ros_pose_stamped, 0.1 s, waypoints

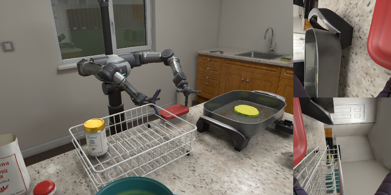R 515 23 126, 98 14 10, -11 3 99, 83, tips 0 -73 78, 8 73 79, -8 73 80. L 559 200 104, 82 -17 -55, -56 -5 -83, 83, tips 0 73 78, 8 -73 80, -8 -73 80. Camera 1235 -535 525, -78 51 -37, 56 83 -4
right_pose: {position: {x: 0.5145, y: 0.0234, z: 0.1256}, orientation: {x: 0.428, y: 0.514, z: 0.550, w: 0.499}}
right_gripper: {position: 0.0832}
right_thumb: {thumb_x: 0.0000, thumb_y: -0.0731, thumb_z: 0.0784}
right_index: {index_x: 0.0076, index_y: 0.0733, index_z: 0.0795}
right_middle: {middle_x: -0.0076, middle_y: 0.0730, middle_z: 0.0798}
left_pose: {position: {x: 0.5588, y: 0.1999, z: 0.1042}, orientation: {x: -0.610, y: 0.633, z: -0.393, w: 0.268}}
left_gripper: {position: 0.0832}
left_thumb: {thumb_x: 0.0000, thumb_y: 0.0733, thumb_z: 0.0782}
left_index: {index_x: 0.0076, index_y: -0.0732, index_z: 0.0795}
left_middle: {middle_x: -0.0076, middle_y: -0.0732, middle_z: 0.0795}

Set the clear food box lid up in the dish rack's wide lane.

right_pose: {position: {x: 0.5146, y: 0.0233, z: 0.1456}, orientation: {x: 0.435, y: 0.510, z: 0.552, w: 0.496}}
right_thumb: {thumb_x: 0.0000, thumb_y: -0.0727, thumb_z: 0.0792}
right_index: {index_x: 0.0076, index_y: 0.0735, index_z: 0.0794}
right_middle: {middle_x: -0.0076, middle_y: 0.0726, middle_z: 0.0803}
left_pose: {position: {x: 0.5589, y: 0.1998, z: 0.1242}, orientation: {x: -0.613, y: 0.631, z: -0.397, w: 0.263}}
left_thumb: {thumb_x: 0.0000, thumb_y: 0.0734, thumb_z: 0.0783}
left_index: {index_x: 0.0076, index_y: -0.0731, index_z: 0.0793}
left_middle: {middle_x: -0.0076, middle_y: -0.0731, middle_z: 0.0793}
